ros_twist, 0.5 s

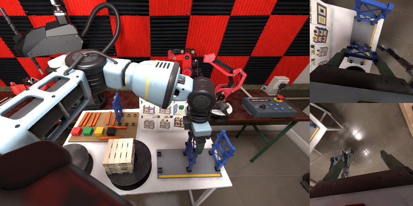R 338 -409 313, 0 -1 -100, 0 -100 1, 110. L 484 24 204, 7 -12 -99, -88 -47 0, 87. Base. Head 27 40. Camera 175 38 604, 68 35 -64, 45 -89 0

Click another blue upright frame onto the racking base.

right_twist: {linear: {x: 0.000, y: 0.000, z: 0.000}, angular: {x: 0.00, y: 0.00, z: 0.00}}
right_gripper: {position: 0.110}
left_twist: {linear: {x: -0.002, y: -0.001, z: -0.007}, angular: {x: 0.01, y: -0.02, z: 0.00}}
left_gripper: {position: 0.077}
cmd_vel: {linear: {x: 0.000, y: 0.000}, angular: {z: 0.000}}
head: {pan: 0.00, tilt: 0.00}
